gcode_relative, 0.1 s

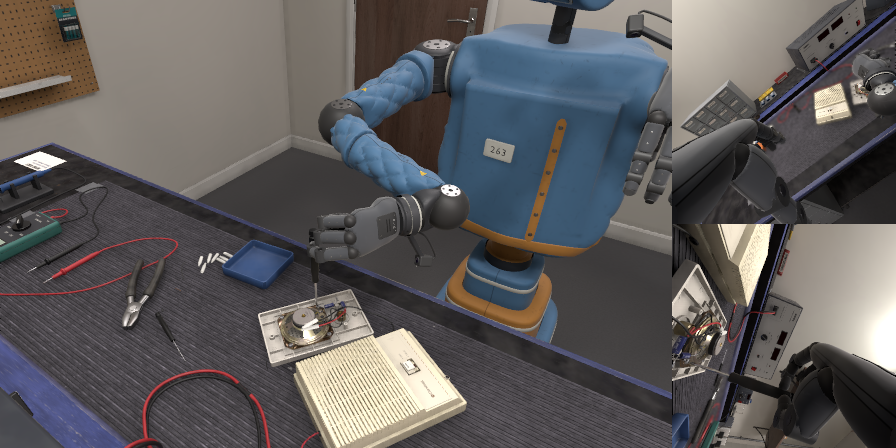R 654 -186 144, 29 -93 -22, 93 23 28, 0, tips 17 34 108, 25 55 109, 6 45 64, -14 43 56. L 439 202 280, 0 0 -100, -100 0 0, 96, tips 17 13 122, 29 -106 123, 6 -107 125, -18 -107 121. Camera 1105 159 548, -69 -46 -55, -55 83 0

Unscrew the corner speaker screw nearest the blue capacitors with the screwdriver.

T1 G91 G1 X0.7 Y-0.3 Z-0.8 A0.0 B0.1 C-3.2 S0.0
T1 M100 (thumb) 0.0 -3.8 1.1
T1 M100 (index) 0.0 3.0 2.0
T1 M100 (middle) 0.0 0.0 -1.1
